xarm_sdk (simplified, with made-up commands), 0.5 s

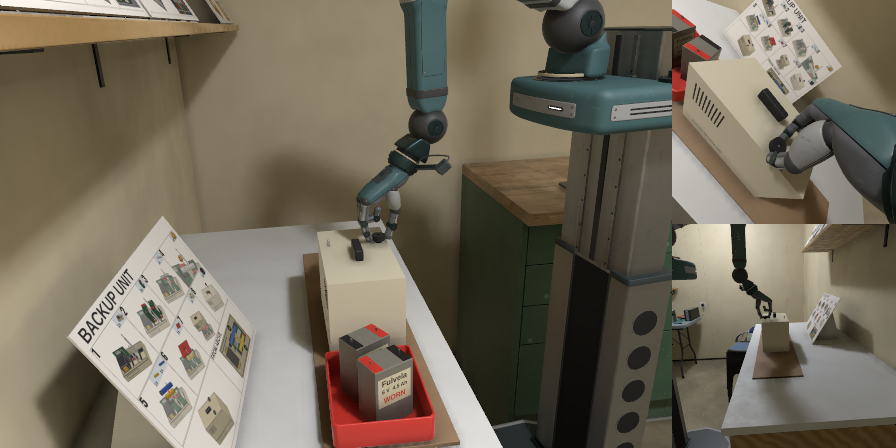R 483 30 185, 0 -2 -100, 100 7 0, 13, tips 17 28 125, 15 66 126, 7 45 70. Camera 785 1007 587, -20 -92 -35, -97 23 -5
arm.set_servo_cartesian([482.6, 30.2, 184.9, -179.8, 1.3, 94.0])
arm.set_gripper_position(113)
arm.move_thumb(17.2, 27.8, 124.5)
arm.move_index(14.7, 66.5, 126.0)
arm.move_middle(6.9, 44.7, 69.5)

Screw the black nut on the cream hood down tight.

arm.set_servo_cartesian([482.7, 29.9, 185.0, -179.8, 1.3, 94.0])
arm.set_gripper_position(46)
arm.move_thumb(-0.8, 33.6, 123.8)
arm.move_index(31.3, 60.1, 125.2)
arm.move_middle(6.9, 44.7, 68.7)
